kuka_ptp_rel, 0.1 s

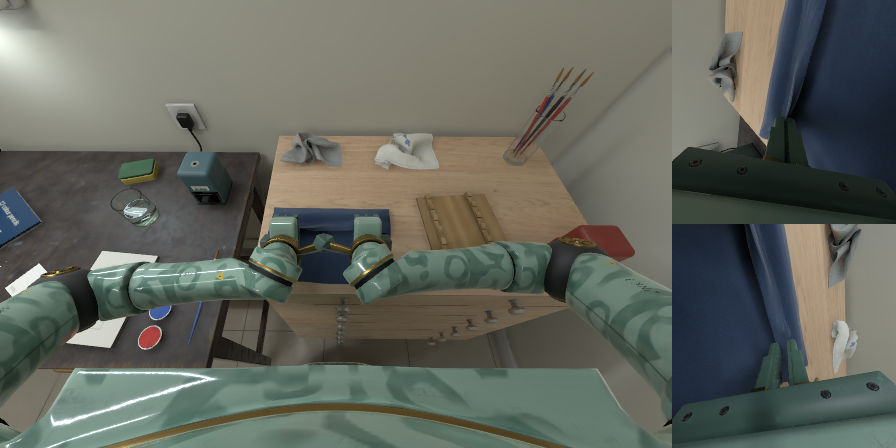R joints 54 25 -91 121 36 -119 41, 432 -58 852, 76 0 -65, 65 0 76, 10. L joints 45 32 -82 125 27 -111 29, 435 95 850, 77 -1 -64, -64 0 -77, 2. Torso joints 317. Base. Head 0 58. Camera 143 0 1339, 53 0 -85, 0 -100 0

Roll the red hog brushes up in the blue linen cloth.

R: PTP_REL {A1 0.12, A2 0.07, A3 0.06, A4 -0.01, A5 0.04, A6 0.24, A7 -0.09}
R: GRIP(15.8)
L: GRIP(3.0)
